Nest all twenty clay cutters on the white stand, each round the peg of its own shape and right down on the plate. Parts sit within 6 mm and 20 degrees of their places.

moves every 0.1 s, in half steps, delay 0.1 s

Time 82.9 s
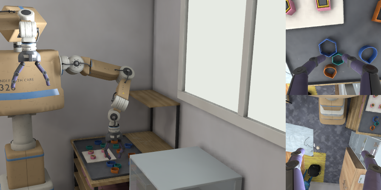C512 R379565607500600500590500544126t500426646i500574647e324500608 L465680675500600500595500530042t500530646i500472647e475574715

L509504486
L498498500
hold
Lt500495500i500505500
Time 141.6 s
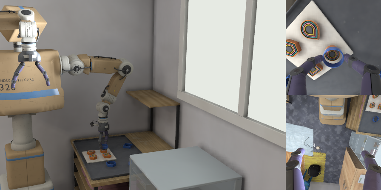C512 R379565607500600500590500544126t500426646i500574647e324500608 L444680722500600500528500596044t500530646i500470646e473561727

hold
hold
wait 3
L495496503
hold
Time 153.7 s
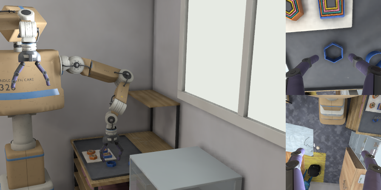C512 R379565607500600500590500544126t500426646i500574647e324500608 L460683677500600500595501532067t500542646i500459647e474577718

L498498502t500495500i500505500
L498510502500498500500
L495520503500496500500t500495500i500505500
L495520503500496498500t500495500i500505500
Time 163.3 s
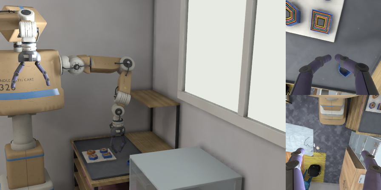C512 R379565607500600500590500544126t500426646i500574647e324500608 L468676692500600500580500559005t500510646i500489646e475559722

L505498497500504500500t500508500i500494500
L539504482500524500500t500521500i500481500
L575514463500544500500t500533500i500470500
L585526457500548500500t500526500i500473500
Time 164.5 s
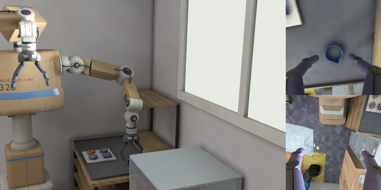C512 R379565607500600500590500544126t500426646i500574647e324500608 L487682683500600500597500525067t500542646i500459647e475572719

L496524499
L496524501t500495500i500505500
L498516502500500500500t500495500i500505500
L498506502t500495500i500505500
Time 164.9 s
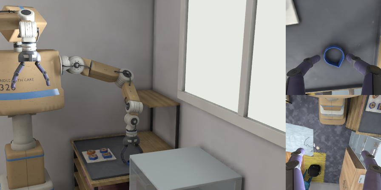C512 R379565607500600500590500544126t500426646i500574647e324500608 L487687682500600500597500526058t500537646i500463647e474576718

Lt500495500i500505500
Lt500495500i500505500
Lt500494500i500505500
Lt500499500i500501500
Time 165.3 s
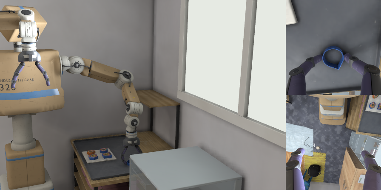C512 R379565607500600500590500544126t500426646i500574647e324500608 L487688682500600500597500526047t500532646i500468647e473577717

L498494502t500497499i500506499
L498478502t500494498i500511497
L496462501500498500500t500491497i500515496
L486454507500492500500t500491498
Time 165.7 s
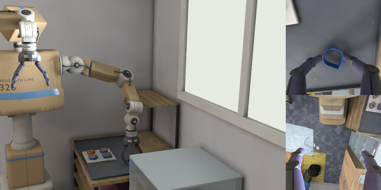C512 R379565607500600500590500544126t500426646i500574647e324500608 L487685682500600500597500526045t500530646i500469646e474576718

L470454516500484500500t500490498
L445464527500468500500i500513497
L420476540500454500500
L411484545500448502500
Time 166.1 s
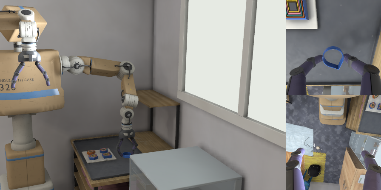C512 R379565607500600500590500544126t500426646i500574647e324500608 L479677687501600500590499543044t500530646i500470646e475565721

L407486546500444502500
L409490546500444502500
L411494547500446500500
L411498547500448500500
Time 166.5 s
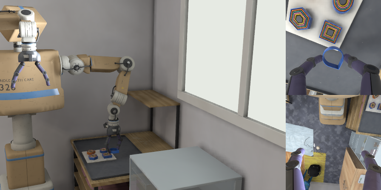C512 R379565607500600500590500544126t500426646i500574647e324500608 L459675697500600500566500575044t500530646i500470646e475558722

L409500546498448502500
L409504544498448502500
L411508543500448500500
L416510540500450500500
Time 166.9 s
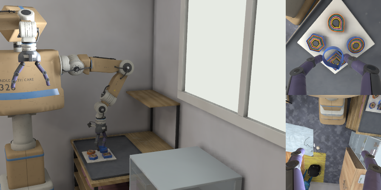C512 R379565607500600500590500544126t500426646i500574647e324500608 L440676706499600500531500595044t500530646i500470646e474561725

L425512537498456500500
L447514528498470500500
L465514519500480498500
L482508506500490498500
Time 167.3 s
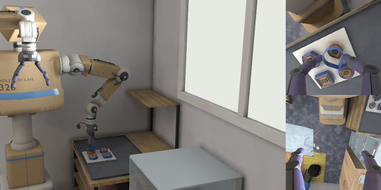C512 R379565607500600500590500544126t500426646i500574647e324500608 L426680713499600500502500600044t500530646i500470646e469571731

hold
L498498500
hold
L498498502
L499500504500504500500
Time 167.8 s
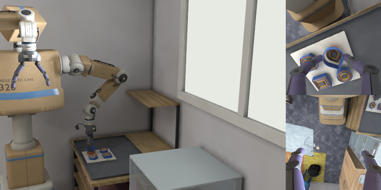C512 R379565607500600500590500544126t500426646i500574647e324500608 L425681714500600500500500600044t500530646i500470646e467574732

L499502506500506500500
L499506504
L498508502500502500500
L498508502
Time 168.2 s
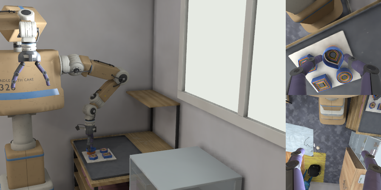C512 R379565607500600500590500544126t500426646i500574647e324500608 L425682714500600500502500600044t500530646i500470646e467574732

L498508502
L498510502
L498510502
L498508500
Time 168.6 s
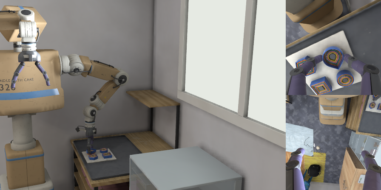C512 R379565607500600500590500544126t500426646i500574647e324500608 L425685715500600500503500600044t500530646i500470646e466576732

L498506500
L498504502
hold
hold
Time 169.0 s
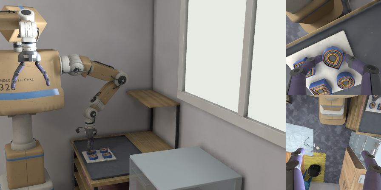C512 R379565607500600500590500544126t500426646i500574647e324500608 L425686714500600500503500600045t500530646i500469646e466577732

Lt500493498i500510498
Lt500498500i500504500
Lt500501500i500499500
Lt500503500i500497500
L498496500t500505500i500495500
L498492500t500510500i500491500
L498480500t500508500i500493500
L498466502t500505500i500496500
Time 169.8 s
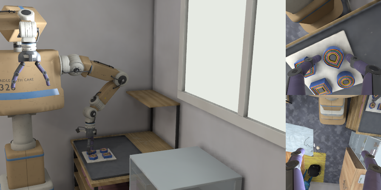C512 R379565607500600500590500544126t500426646i500574647e324500608 L425685714500600500503500600059t500538646i500463646e466577732

L502458498t500501500
L511456494
L527444489
L538430484
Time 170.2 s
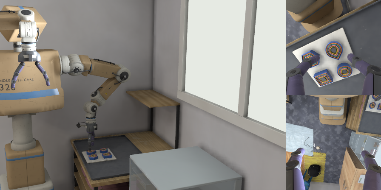C512 R379565607500600500590500544126t500426646i500574647e324500608 L427676713500600500503500600064t500540646i500460646e469570731

L541428482
L538434484
L527452489
L515470495
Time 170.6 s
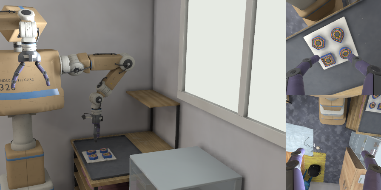C512 R379565607500600500590500544126t500426646i500574647e324500608 L437662710500600500503500600064t500540646i500460646e475552722

L504486499
L500492500
hold
hold
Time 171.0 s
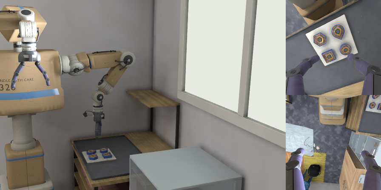C512 R379565607500600500590500544126t500426646i500574647e324500608 L438660709500600500503500600064t500540646i500460646e476547719

L498498502
hold
hold
hold
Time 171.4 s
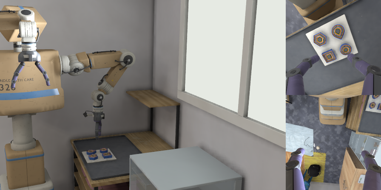C512 R379565607500600500590500544126t500426646i500574647e324500608 L438660709500600500503500600064t500540646i500460646e476546719

hold
hold
hold
hold
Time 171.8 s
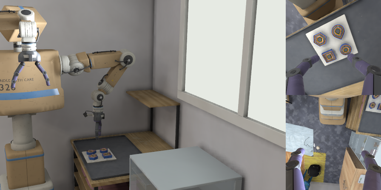C512 R379565607500600500590500544126t500426646i500574647e324500608 L438660709500600500503500600064t500540646i500460646e476546719

done
